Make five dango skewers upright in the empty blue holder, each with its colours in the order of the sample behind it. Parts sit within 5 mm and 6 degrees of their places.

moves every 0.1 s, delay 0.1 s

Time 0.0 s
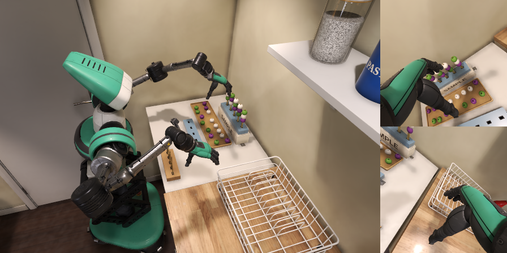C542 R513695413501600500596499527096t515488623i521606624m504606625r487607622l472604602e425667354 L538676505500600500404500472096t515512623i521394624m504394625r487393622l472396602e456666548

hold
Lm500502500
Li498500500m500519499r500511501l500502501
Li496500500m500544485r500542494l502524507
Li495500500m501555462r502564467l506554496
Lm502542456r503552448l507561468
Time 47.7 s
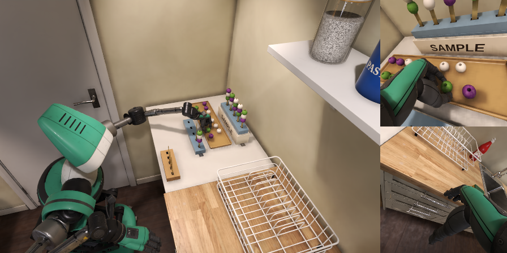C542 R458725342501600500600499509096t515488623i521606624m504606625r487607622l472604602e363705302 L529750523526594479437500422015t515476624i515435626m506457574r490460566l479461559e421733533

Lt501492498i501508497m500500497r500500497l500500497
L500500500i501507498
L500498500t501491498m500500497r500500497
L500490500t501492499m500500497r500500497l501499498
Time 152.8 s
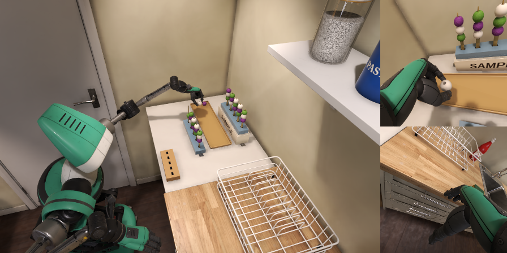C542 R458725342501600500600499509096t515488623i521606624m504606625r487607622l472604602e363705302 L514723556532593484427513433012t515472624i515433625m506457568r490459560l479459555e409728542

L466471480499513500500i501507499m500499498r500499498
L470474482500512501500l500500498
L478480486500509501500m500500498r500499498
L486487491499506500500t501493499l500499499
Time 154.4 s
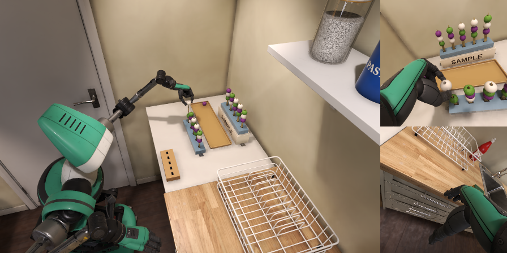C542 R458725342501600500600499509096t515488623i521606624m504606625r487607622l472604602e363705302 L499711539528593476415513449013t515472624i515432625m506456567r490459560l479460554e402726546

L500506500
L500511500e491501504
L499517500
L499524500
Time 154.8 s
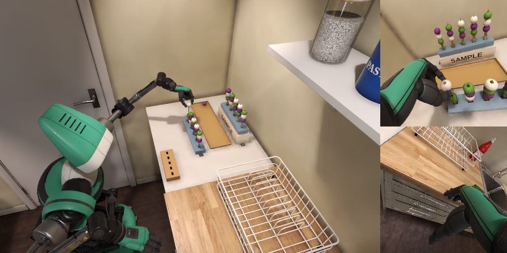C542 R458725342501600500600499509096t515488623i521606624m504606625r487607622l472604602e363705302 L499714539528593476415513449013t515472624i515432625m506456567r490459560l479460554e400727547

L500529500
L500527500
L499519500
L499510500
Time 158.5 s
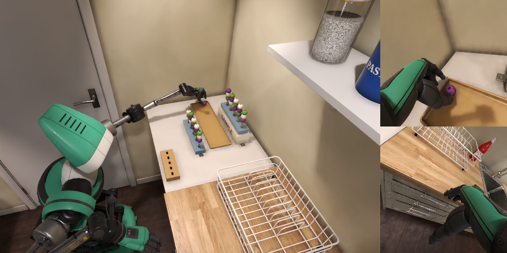C542 R458725342501600500600499509096t515488623i521606624m504606625r487607622l472604602e363706302 L525745591539592506460523411025t515481624i515426625m506456574r490459566l479461560e419729535

L501513498t500496500i500505500
L500507500t500496500i500505500
Lt500496500i500506500
Lt500496500i500506500
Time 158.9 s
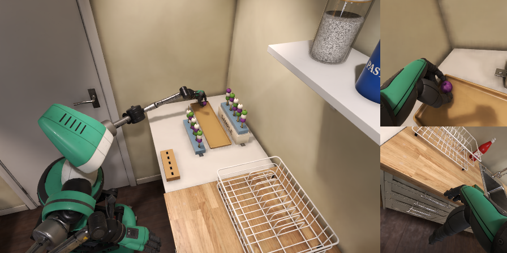C542 R458725342501600500600499509096t515488623i521606624m504606625r487607622l472604602e363706302 L526750590540592506460523411018t515477624i515431626m506456574r490459566l479461560e419732535

Lt499496500i500506500
Lt499500500i500502500
Lt500496499i501506498m500500499r500500499l500500499
Lt500493498i501508497m500500497r500500497l500500497
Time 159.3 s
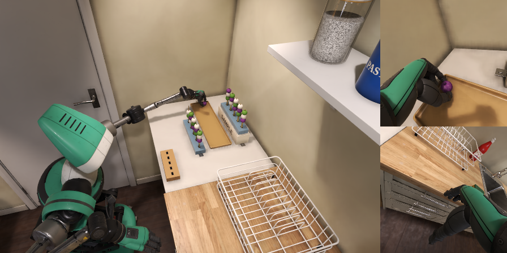C542 R458725342501600500600499509096t515488623i521606624m504606625r487607622l472604602e363706302 L526750591540592506460523411014t515475625i515435626m506456574r490459566l479461560e419732535

L500499500i501507498l501500497
L500491500t500491498i500507498m500500497r500500497
L499481499500501500500t500494499i500504499m500500497r500500497l501499498
L495469493500503500500m500500497l500500498
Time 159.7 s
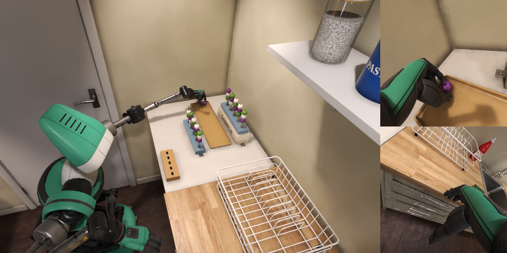C542 R458725342501600500600499509096t515488623i521606624m504606625r487607622l472604602e363706302 L526748591539592506460523411013t515474624i515436625m506456571r490460563l479461557e419731535

L491462486500506500500m500500497r500499498l500499498
L484464476500510500500
L478469468500513500500t501495499e471501521
L474473463500515500500e468500522
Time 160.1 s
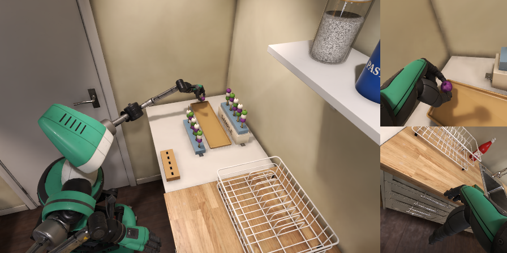C542 R458725342501600500600499509096t515488623i521606624m504606625r487607622l472604602e363705302 L521734583540592502451523416013t515474624i515436625m506456567r490459560l479460555e415729538

L474474462499516500500t501494499i501505499
L474474461499516500500i501506499
L475474461499516500500t500493499i501507499m500500499r500499499l500500499
L475474461499516501500t500492498r500499498
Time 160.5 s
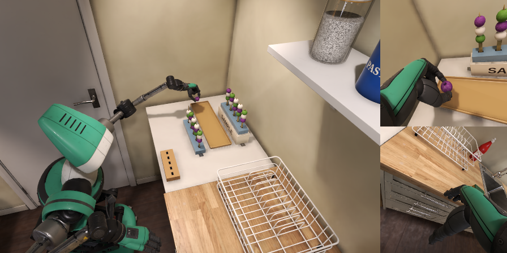C542 R458725342501600500600499509096t515488623i521606624m504606625r487607622l472604602e363706302 L511723567540591494434524429013t516474624i515436625m506456567r490459560l479460554e403729546

L475474462499516501500m500499498l500499498
L477475465499515500500r500500498
L480478470500513500500i501508498
L486484478500509500500
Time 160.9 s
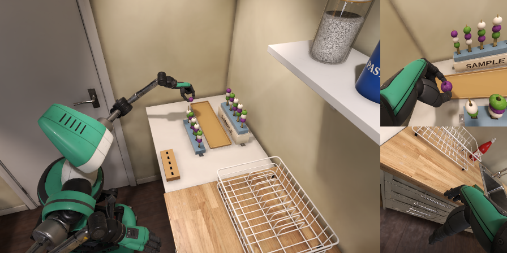C542 R458725342501600500600499509096t515488623i521606624m504606625r487607622l472604602e363705302 L502714553538591486422524442013t515473624i515436626m506455565r490458558l478459553e397728548

L491490486499506501500
L495495493t501494499i501507498
Lt501496500i501505499r500500501l500500501
Lm500501501r500500502l501501501
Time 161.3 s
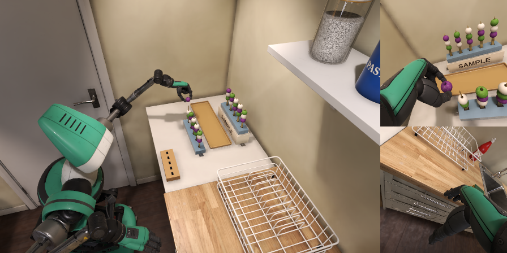C542 R458725342501600500600499509096t515488623i521606624m504606625r487607622l472604602e363705302 L498709546536592482417523450013t515474624i515436626m506455565r490458558l478459552e396727549

Lt501495499i500504499m500501502l501501502
L500500498
L502500491
L503501485499500502500
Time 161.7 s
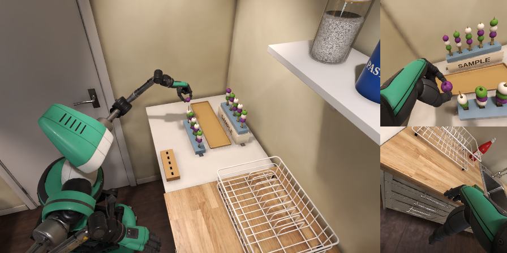C542 R458725342501600500600499509096t515488623i521606624m504606625r487607622l472604602e363706302 L498709545536592482417523450013t516474624i515436626m506456567r490458560l479460554e396727549

L504501484
L503501487
L501502493
L500504497
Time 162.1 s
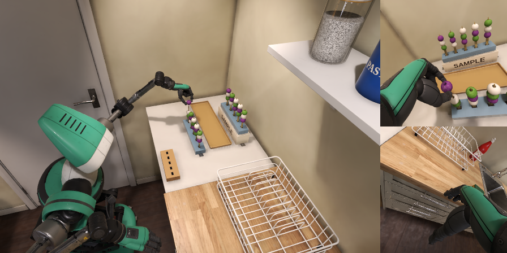C542 R458725342501600500600499509096t515488623i521606624m504606625r487607622l472604602e363705302 L499709540534592481416521449013t516474624i515436626m507456567r490458560l479460554e399727548

L500505500
L500506500
L499511500
L499517500
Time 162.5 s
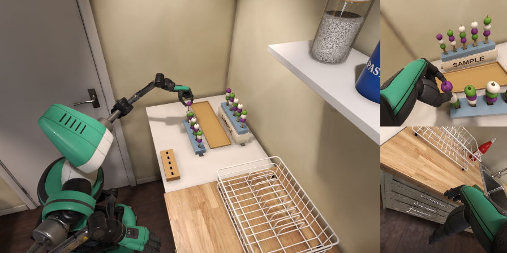C542 R458725342501600500600499509096t515488623i521606624m504606625r487607622l472604602e363705302 L499712539534592481416521450013t516474624i515436626m507456567r490458560l479460554e398727548

L499519500
L500517500e488501504
L500510500
hold
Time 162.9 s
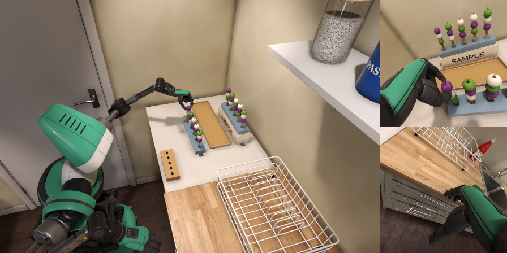C542 R458725342501600500600499509096t515488623i521606624m504606625r487607622l472604602e363705302 L499720539534592481416521449013t516474624i515436626m507456567r490458560l479460554e394729550

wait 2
L500500500t500498499i501503499
L500501500t500501500i500501500
Li500499500
Lt500501500i499498500
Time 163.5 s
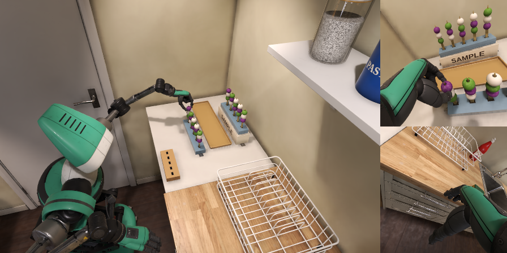C542 R458725342501600500600499509096t515488623i521606624m504606625r487607622l472604602e363705302 L499720539534592481416521450014t516475624i515436626m506456567r490458560l479460554e393729550

L499498501t500502500i500497500
L498497502t500503500i500497500
L495495508t500508500i500490500m500500502r500500502l500500502
L492492515t500510500i500488500m500500505
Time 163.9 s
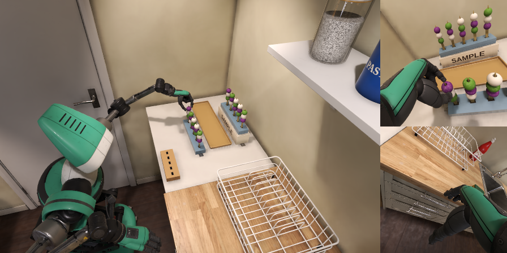C542 R458725342501600500600499509096t515488623i521606624m504606625r487607622l472604602e363705302 L499720539534592481416521450017t516477624i515433626m506456567r490458560l479460554e393729550

L492481522t500506500m500500505l500500503
L495471526i500496500m500500504r500500502
L501463523m500500503
L506460518r500500502l500500501
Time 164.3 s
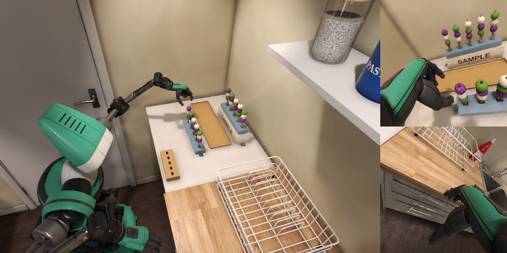C542 R458725342501600500600499509096t515488623i521606624m504606625r487607622l472604602e363705302 L496712547534592481416521450032t515485624i515421626m506456572r490458562l479460557e393727550

L507467512r500500502
L505477508l500501501
L502489505r500501501
L501496502r500501501
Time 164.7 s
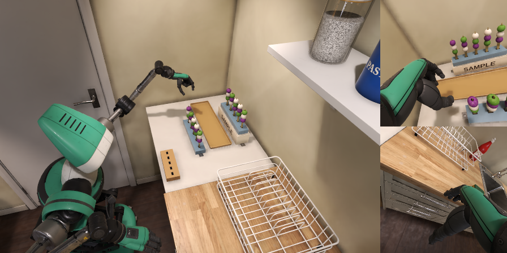C542 R458725342501600500600499509096t515488623i521606624m504606625r487607622l472604602e363705302 L498700553534592481416520450031t515485624i515421626m506456574r490458564l478460558e403722545

Ll501500501
Lr500501501
hold
hold
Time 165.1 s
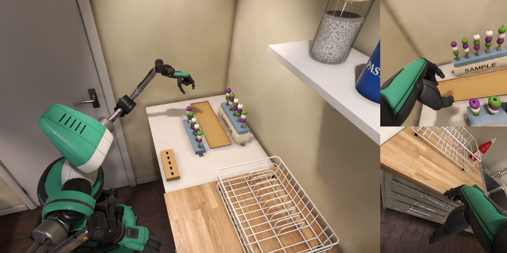C542 R458725342501600500600499509096t515488623i521606624m504606625r487607622l472604602e363705302 L499698554534592481416521450031t515485624i515421626m506456574r490459566l479461559e404721545

hold
hold
hold
hold
